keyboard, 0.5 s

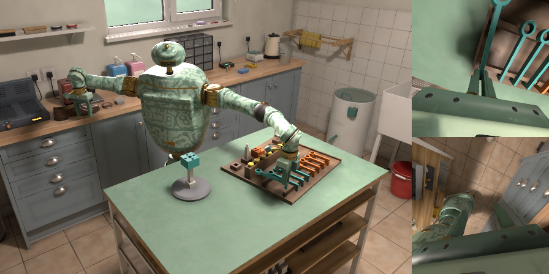R -638 718 1631, 1 100 2, -95 0 30, 60. L 319 818 1158, 0 100 -1, 64 1 77, 7. Base. Camera 904, 0 47 88, 100 1 0

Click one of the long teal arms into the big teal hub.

L> a128 r50 s9 q24 x7
